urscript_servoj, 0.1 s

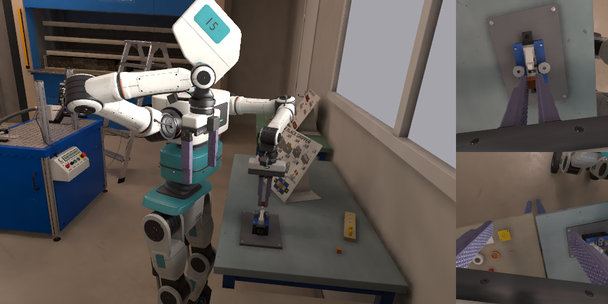R joints 17 117 11 121 -53 99 -147, 283 -370 326, 0 0 -100, 0 100 0, 128. L joints 97 1 -100 91 -83 80 16, 388 -70 110, 1 -1 -100, -96 -30 0, 13. Torso joints 408. Base. Camera 683 -1097 678, -38 86 -33, 91 42 6
servoj([0.2934, 2.0405, 0.1897, 2.1147, -0.9168, 1.7273, -2.5704]) # right
rq_move(0) # right
servoj([1.6936, 0.0203, -1.7434, 1.5829, -1.4532, 1.3916, 0.2726]) # left
rq_move(229) # left
set_torso([0.408])
set_base([0.000, 0.000, 0.0000])

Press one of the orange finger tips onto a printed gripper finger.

servoj([1.6935, 0.0209, -1.7440, 1.5848, -1.4551, 1.3898, 0.2743]) # left
rq_move(255) # left
set_base([0.000, 0.000, 0.0001])
